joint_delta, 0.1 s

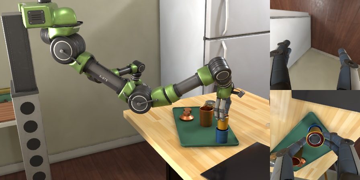R joints 33 48 72 -145 97 -51, 665 -521 1046, -1 0 -100, -86 -50 1, 41, tips 0 -30 145, 12 28 146, -12 28 146. L joints 18 36 57 -13 -103 -16, 688 442 831, 45 16 -88, -89 4 -45, 126, tips 0 75 145, 12 -74 147, -12 -74 147. Torso joints 616. Base. Camera -115 -1489 1588, 34 88 -33, 93 -38 -4

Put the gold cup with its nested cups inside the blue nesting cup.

R501483485498474481485t500510498i500492498m500491498 B500500500
